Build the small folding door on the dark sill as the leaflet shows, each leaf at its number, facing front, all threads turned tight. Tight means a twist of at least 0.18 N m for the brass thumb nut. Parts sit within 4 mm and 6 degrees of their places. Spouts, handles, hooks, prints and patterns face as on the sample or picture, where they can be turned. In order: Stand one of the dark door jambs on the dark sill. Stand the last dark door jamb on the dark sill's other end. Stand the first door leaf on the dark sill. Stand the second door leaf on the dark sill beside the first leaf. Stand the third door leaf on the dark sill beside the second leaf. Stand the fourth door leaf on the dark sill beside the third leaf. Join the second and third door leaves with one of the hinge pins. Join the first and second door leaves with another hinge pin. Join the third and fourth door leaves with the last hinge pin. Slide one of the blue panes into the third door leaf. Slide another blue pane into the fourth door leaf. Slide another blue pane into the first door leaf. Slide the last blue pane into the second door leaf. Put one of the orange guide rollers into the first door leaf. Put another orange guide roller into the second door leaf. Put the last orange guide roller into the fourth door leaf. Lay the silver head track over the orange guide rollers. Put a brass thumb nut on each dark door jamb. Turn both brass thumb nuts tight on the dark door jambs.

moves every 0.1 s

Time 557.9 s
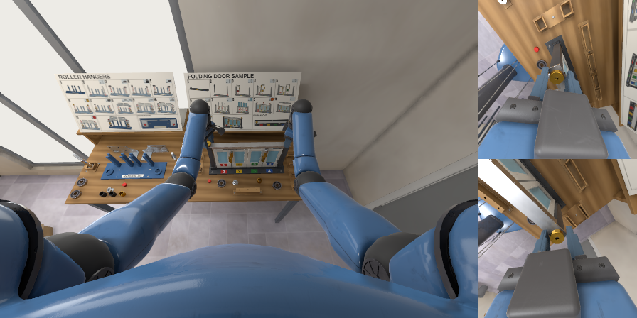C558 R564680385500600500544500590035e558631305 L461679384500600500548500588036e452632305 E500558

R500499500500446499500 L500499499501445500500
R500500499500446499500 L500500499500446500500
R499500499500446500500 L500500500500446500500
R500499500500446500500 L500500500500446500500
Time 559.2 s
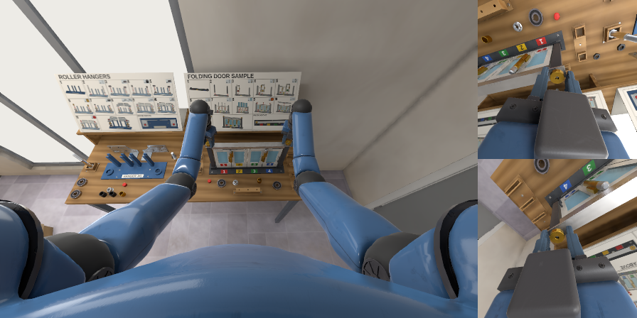C558 R564680385501600501408500539035e558631305 L461679384500600500410500543036e452632305 E500558

hold
hold
hold
hold
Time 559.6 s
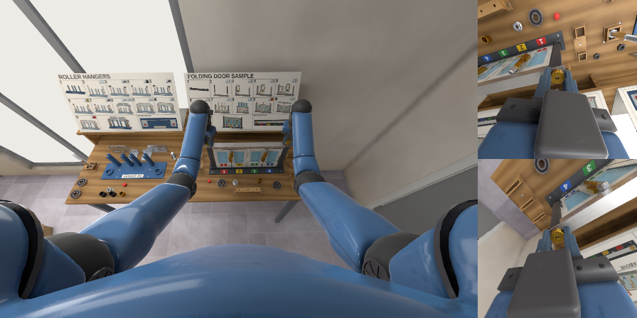C558 R564680385501600501408500539027e558631305 L461679384500600500410500543027e452632305 E500558

hold
R500500500
R500500500500512500500 L500500499500512500500
R500500500500533500500 L500500499500533500500
R500500500500547500500 L500500500500546500500
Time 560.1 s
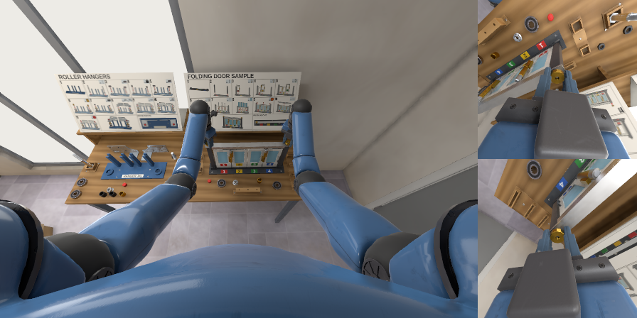C558 R564680385501600500426500567027e558631306 L462679384500600500428500570027e452632305 E500558

R500500500500550501500 L499500500500550500500
R500500500501551501500 L499500500500551500500
R500500500501552500500 L499500500500551500500
R499500500500552500500 L500500500500551501500
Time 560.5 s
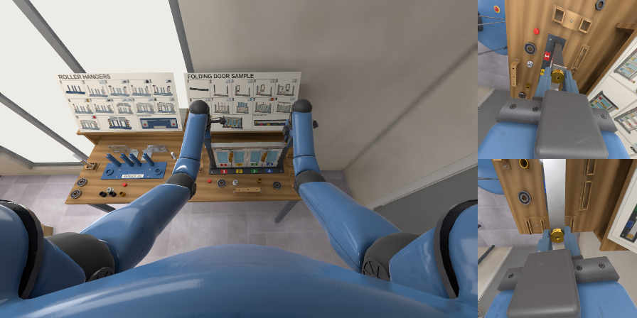C558 R564680385500600500494500600027e558631306 L461679384500600500497500600027e452632305 E500558

R499500501500551500500 L500500500500551501500
R500500500501551500500 L500500500500551500500
R500500500501551500500 L499500500499551500500
R500500501501551500500 L499500500500551501500
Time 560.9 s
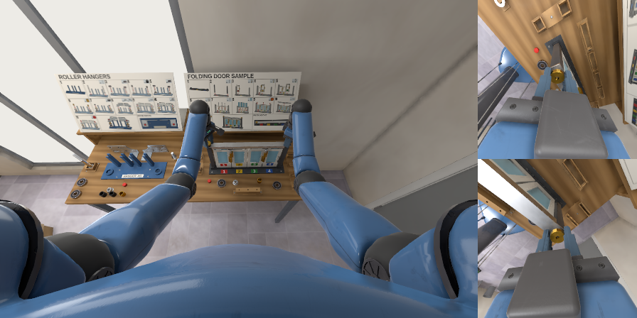C558 R564680385500600500565500576027e558631306 L461679384500600500568500573027e452632305 E500558

R500500501501552500500 L500500500500551501500
R500500500501552500500 L500500500500551501500
R500500500501552500500 L500499500499551501500
R500500500500551500500 L499499500499551501500
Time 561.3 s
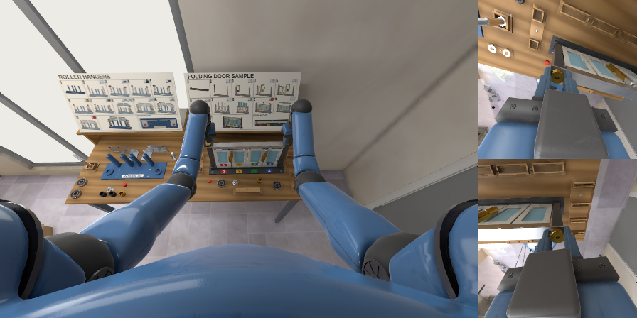C558 R564680385500600500600500507027e558631306 L462679384500600500600500505027e452632305 E500558

R500500500500551500500 L499499500500551500500
R500500500500551500500 L499499500500551500500
R500500500501552500500 L500499500500551501500
R500500500501552500500 L500499500500551501500
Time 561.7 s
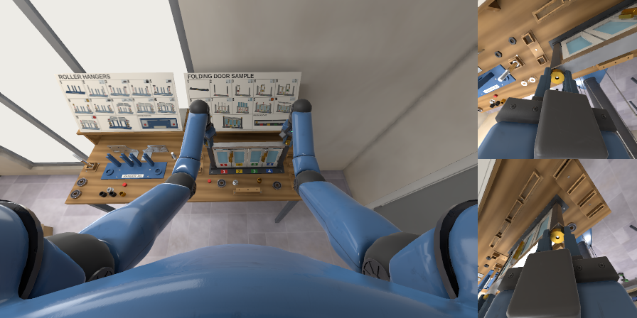C558 R564680385501600500576499435027e558631306 L461679384500600500575500434027e452632305 E500558

R500500500501551501500 L500499500500551501500
R500500500501551501500 L500499500500551500500
R500500500501551500500 L500499499500551500500
R500500500501552500500 L500499499501551500500
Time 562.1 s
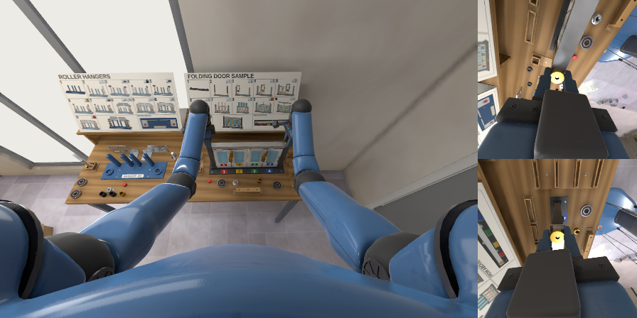C558 R564680385501600500508500400027e558631306 L461679384500600500507500400027e452632305 E500558

R501500500501552500500 L500499500500551500500
R501500500501552500500 L501499500500551501500
R501500500501552500500 L501499499500552500500
R500500500501552500500 L500499499500553500500
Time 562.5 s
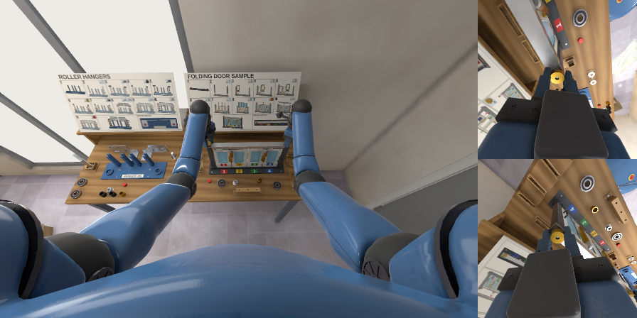C558 R564680385500600500436500423027e558631306 L461679384500600500436500424028e452632305 E500558

R500499500501552500500 L500499500500552500500
R500499501501540500500 L500500500500540500500
R500500500500520500500 L500500500500519500500
L500500499500506500500
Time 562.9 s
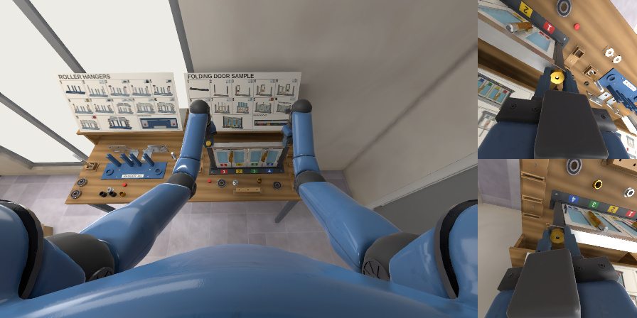C558 R564680385500600500408500460027e558631306 L461679384500600500408500460027e452632305 E500558

hold
hold
R500500500500511500500
R500500500500520500500
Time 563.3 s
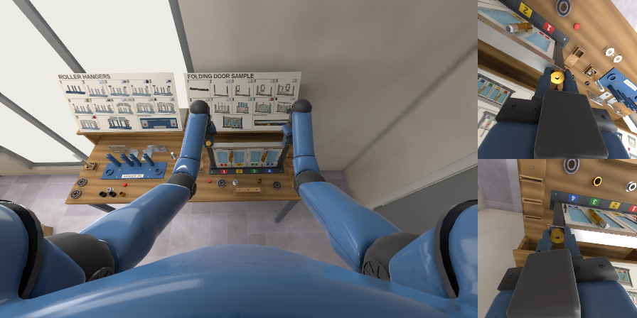C558 R564680385500600500405500470027e558631306 L461679384500600500408500460027e452632305 E500558

R501500500500515500500
hold
hold
R500500500500508500500
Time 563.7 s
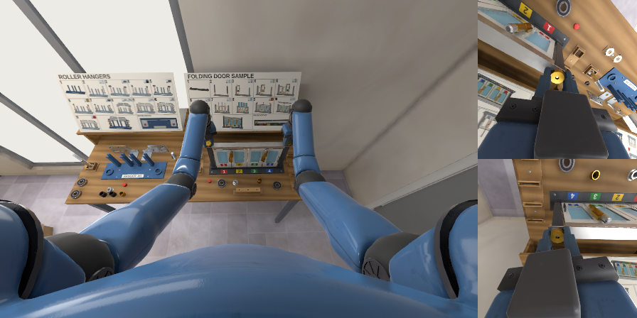C558 R564680385500600500402500479026e558631306 L462679384500600500408500460027e452632305 E500558

R500500500500513500500
R500499500500510500500
hold
hold
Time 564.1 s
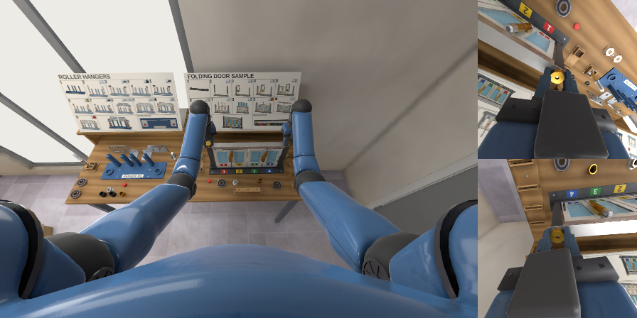C558 R564680385500600500401500490027e558631306 L461679384500600500408500460027e452632305 E500558

R500499500501501500510
R500499500501501500508
R500499499500501500500
hold
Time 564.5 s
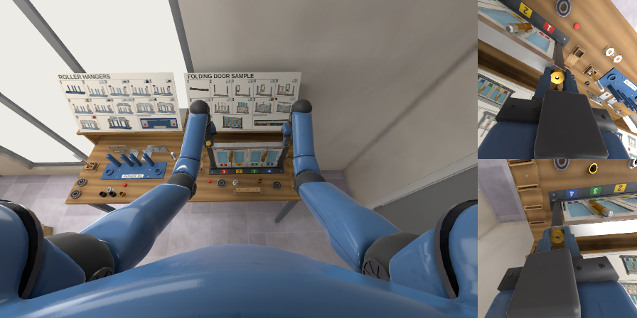C558 R564680385500600500400500490029e558631305 L461679384500600500408500460027e452632305 E500558

hold
R500500500
R500500500500497500500
R500500500500479500500
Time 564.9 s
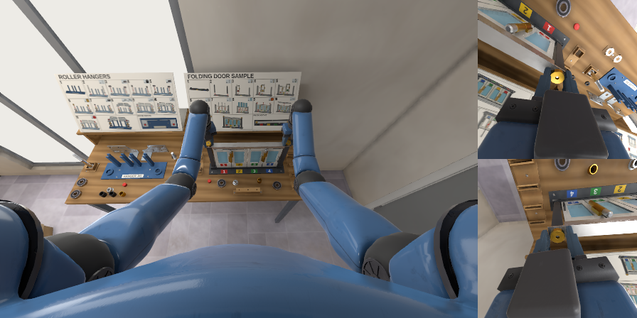C558 R564680385500600500401500485034e558631306 L461679384500600500408500460027e452632305 E500558

R500500499500461500500
R500500499500453500500
R500499500500451500500
R500499500500451500500
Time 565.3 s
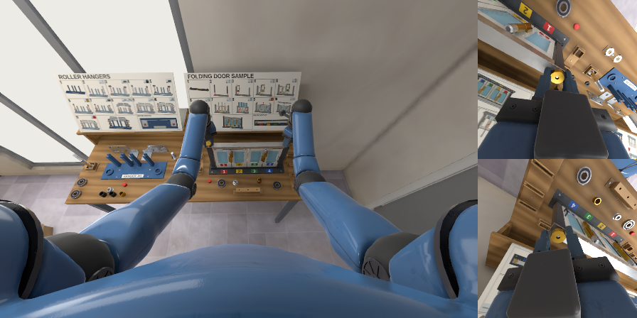C558 R564680385500600500435500424034e558631306 L461679384500600500408500460027e452632305 E500558

R500500500500451500500
R500500499500451500500
R500500500500450499500
R500500500500450499500
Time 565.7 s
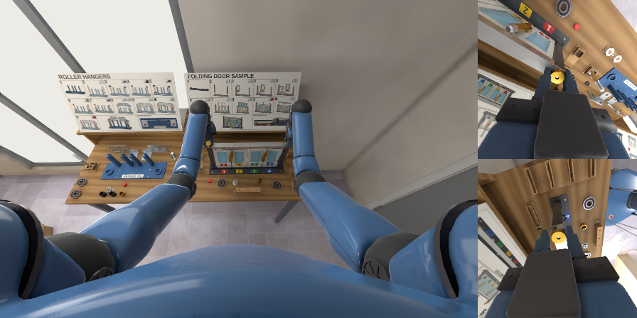C558 R564680385501600500505500400034e558631305 L461679384500600500408500460027e452632305 E500558

R500499500500451500500
R500499500500451500500
R500499500500451500500
R500500500499451500500
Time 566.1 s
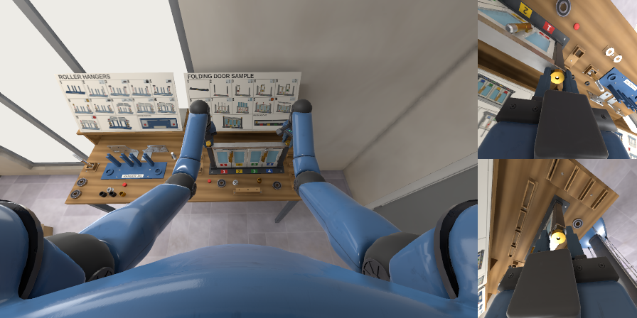C558 R564680385500600500571500430034e558631305 L461679384500600500408500461027e452632305 E500558

R500500500500454500500
R500499499500472500500
R500500499500490500500
hold
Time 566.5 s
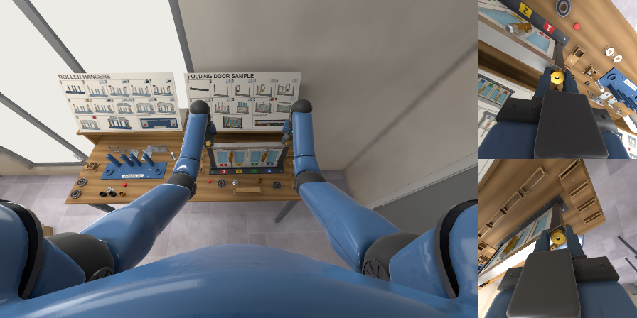C558 R564680385500600500591500458034e558631306 L461679384500600500408500461027e452632305 E500558

hold
R500499500500501500465
hold
hold
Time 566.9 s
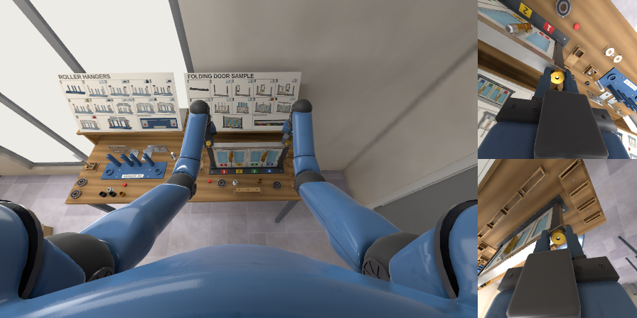C558 R564680385500600500591500458028e558631306 L461679384500600500408500461027e452632305 E500558

R500500499
hold
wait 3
R499500500500503500500
R499500500500519500500
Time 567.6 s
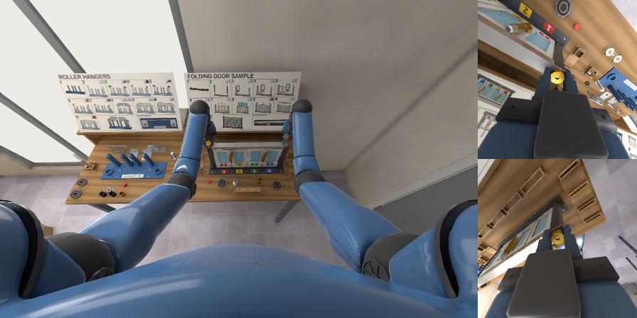C558 R564680385500600500590500457027e558631306 L461679384500600500408500461027e452632305 E500558

R499500500500536500500
R499500500500544500500
R499500500500546500500
R499500500501546500500
